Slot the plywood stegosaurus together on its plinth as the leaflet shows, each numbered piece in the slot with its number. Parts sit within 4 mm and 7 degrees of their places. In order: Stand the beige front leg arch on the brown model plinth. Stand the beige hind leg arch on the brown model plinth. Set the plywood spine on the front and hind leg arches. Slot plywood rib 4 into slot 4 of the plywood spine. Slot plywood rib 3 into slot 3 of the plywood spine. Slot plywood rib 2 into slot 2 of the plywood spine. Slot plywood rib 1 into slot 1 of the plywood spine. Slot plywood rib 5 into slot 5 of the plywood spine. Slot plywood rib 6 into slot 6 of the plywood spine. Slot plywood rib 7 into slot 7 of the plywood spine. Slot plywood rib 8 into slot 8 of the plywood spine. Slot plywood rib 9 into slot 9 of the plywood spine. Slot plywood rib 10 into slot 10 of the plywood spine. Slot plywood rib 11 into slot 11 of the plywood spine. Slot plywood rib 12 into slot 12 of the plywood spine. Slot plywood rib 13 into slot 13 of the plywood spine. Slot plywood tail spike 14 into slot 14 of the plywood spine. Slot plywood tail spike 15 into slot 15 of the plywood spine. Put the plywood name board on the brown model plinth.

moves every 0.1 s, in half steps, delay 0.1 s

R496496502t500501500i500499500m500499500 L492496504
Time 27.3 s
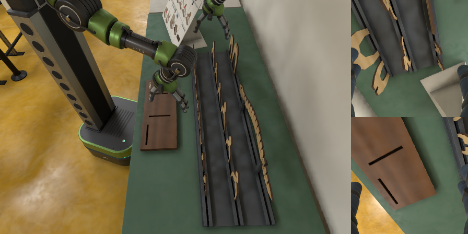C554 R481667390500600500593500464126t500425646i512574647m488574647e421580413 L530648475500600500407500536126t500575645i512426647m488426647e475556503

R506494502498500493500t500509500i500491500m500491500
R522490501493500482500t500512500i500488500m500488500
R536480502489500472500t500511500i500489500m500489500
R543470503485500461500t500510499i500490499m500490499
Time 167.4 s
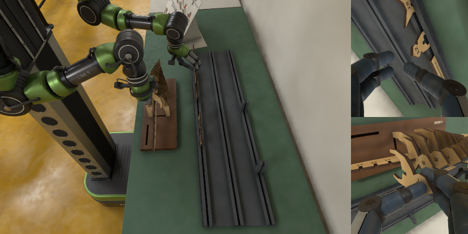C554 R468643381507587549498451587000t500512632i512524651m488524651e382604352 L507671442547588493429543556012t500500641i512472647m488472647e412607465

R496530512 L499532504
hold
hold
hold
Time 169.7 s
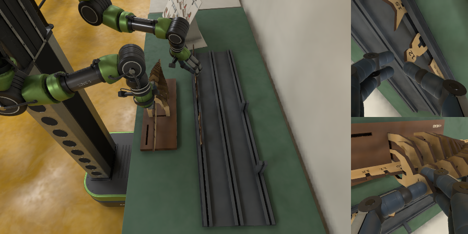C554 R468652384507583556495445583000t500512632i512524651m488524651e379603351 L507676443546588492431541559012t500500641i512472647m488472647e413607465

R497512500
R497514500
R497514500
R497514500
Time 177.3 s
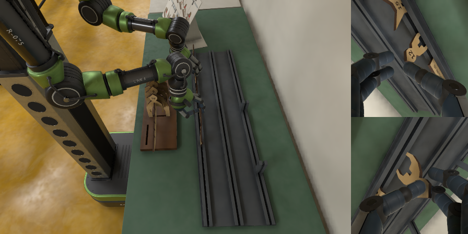C554 R508675384546588510567458561000t500511635i512533647m488522651e414607359 L507676443546588492431541559012t500500641i512472647m488472647e413607465

R461416482500452503500
R450414480500438503500
R443416476500432503500
R435418476499428504500
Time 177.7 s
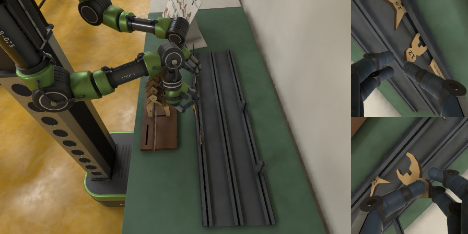C554 R500660381539589524544459579000t500511635i512533647m488522651e404607356 L507676443546588492431541559012t500500641i512472647m488472647e413607465

R431420475499426504500
R429424474500426503500
R428430475500426503500
R427438477500426503500
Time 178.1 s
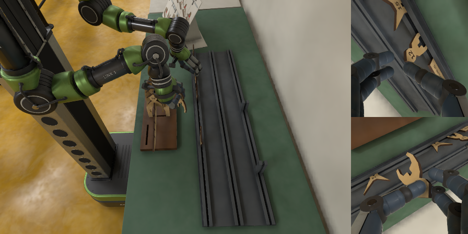C554 R490648378526589537513459590000t500512635i512533647m488522651e397607354 L507676443546588492431541559012t500500641i512472647m488472647e413607465

R429448481500424500500
R431462485500424500500
R436484491501426498500
R441504498501430496500
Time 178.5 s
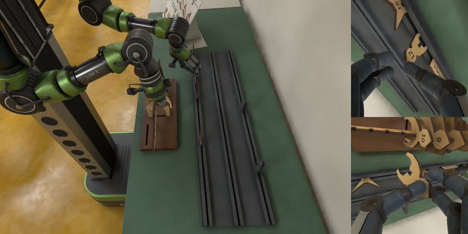C554 R479640375508589545475459587000t500512635i512533647m488522651e388605354 L507676443546588492431541559012t500500641i512472647m488472647e413607465

R450528507501436496500
R459546511501446496500
R473552512501464496500
R486550509
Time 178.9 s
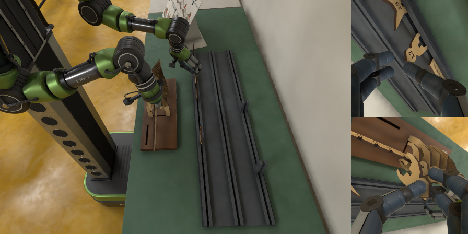C554 R470645375493589545445459573000t500512635i512533647m488522651e381604354 L507676443546588492431541559012t500500641i512472647m488472647e413607465

R492534507
hold
hold
hold
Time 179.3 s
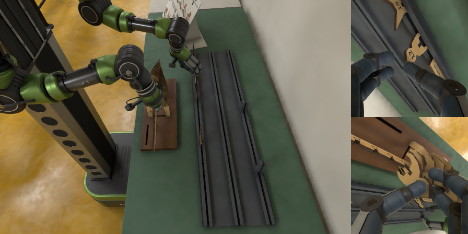C554 R469651376492589545441459570000t500512635i512533647m488522651e378603353 L507676443546588492431541559012t500500641i512472647m488472647e413607465

hold
R499502502498500499500 L497502500
R499506502494500498500 L497506500
R498510503492498497500 L497510500498500499500
R498510503492498497500 L497512500
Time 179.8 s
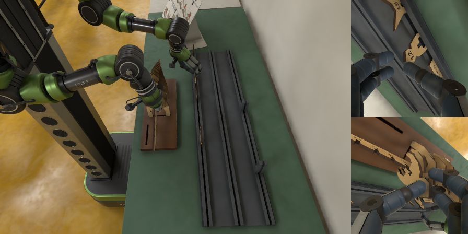C554 R469651377493590544441461571000t500512635i512533647m488522651e378603353 L507677443546588492431541559012t500500641i512472647m488472647e413607465

R498512503 L497514500
R499512502 L497514500
R499512502 L499514502
R497512500 L500512500
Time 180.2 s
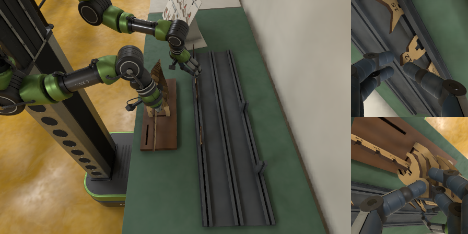C554 R469653377493591541440463571000t500512635i512533647m488522651e378603352 L507679443546588491431542559012t500500641i512472647m488472647e413607465

R497512500 L499514502
R497512500 L497514500
R498512499 L497514500
R497512500 L498512499
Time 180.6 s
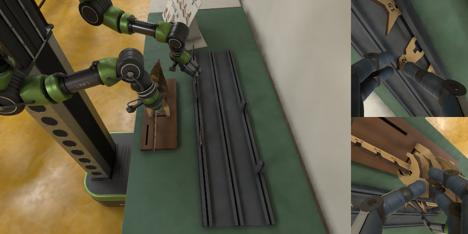C554 R469656377493591541440463571000t500512635i512533647m488522651e378602351 L507681443546588491431542559012t500500641i512472647m488472647e413607465

R497512500 L497514500
R497510500 L497514500
R497510500 L497514500
R497510500 L497514500
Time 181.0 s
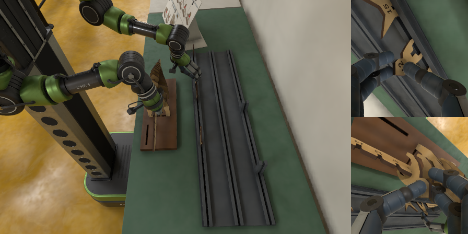C554 R469658377493591541440463571000t500512635i512533647m488522651e377602351 L507684443546588491431542559012t500500641i512472647m488472647e414607465

R499510502 L497512500
hold
hold
R498500499
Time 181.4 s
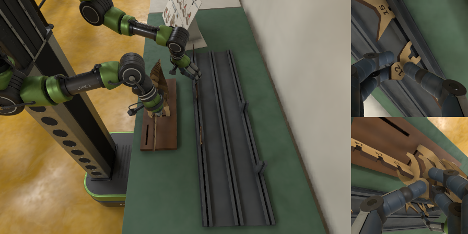C554 R469659377493591541440463571000t500512635i512533647m488522651e377602351 L507686443547588491431542559012t500500641i512472647m488472647e414607465

hold
hold
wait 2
Rt500493505i500517500m500509500
Rt500489507m500511500
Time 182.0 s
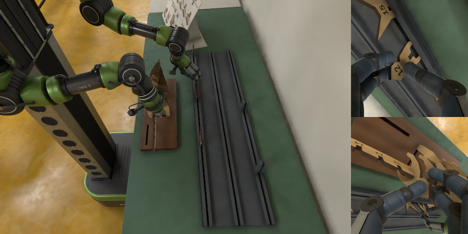C554 R469659377493591541440463571000t500512635i512533647m488522651e377602352 L507686443547588491431542559012t500500641i512472647m488472647e414607465

Rt500485509i500516500m500511500
Rt500492504i500509499m500507499
Rt500499500m500500498
Rt500502498m500499498
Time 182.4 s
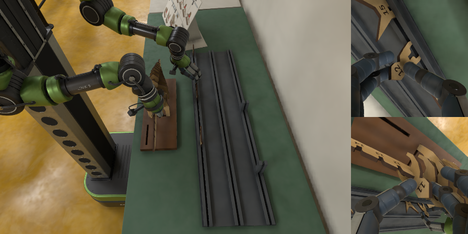C554 R469659377493591541440463571024t500500643i512550647m488532651e377602352 L507686443547588491431542559012t500500641i512472647m488472647e414607465

Rm500498498
Ri500501500m500498498
hold
hold
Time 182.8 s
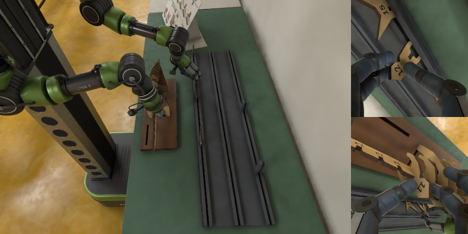C554 R469659377493591541440463571022t500502641i512552647m488530648e377602352 L507686443547588491431542559012t500500641i512472647m488472647e414607465

Rt500499500m500500499 Lt500489493i500496500m500508502
Lm500507502
Lm500508502
Lm500511499
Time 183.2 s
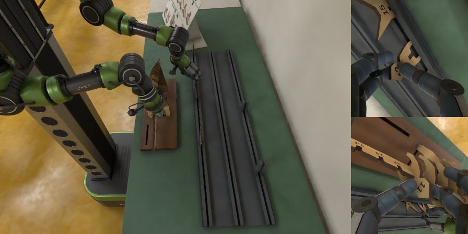C554 R469659377493591541440463571023t500501641i512552647m488529647e377602352 L507686443547588491431542559004t500493637i512469647m488476648e414607465

Lt500497497m500512498
Lm500512498
Lt500495495
Lt500494495
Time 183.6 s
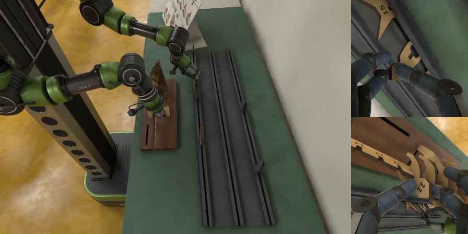C554 R469659377493591541440463571023t500501641i512552647m488529647e377602352 L507686443547588491431542559000t500491635i512468647m488480650e414607465

Lt500493494
Lt500493495m500511497
hold
hold
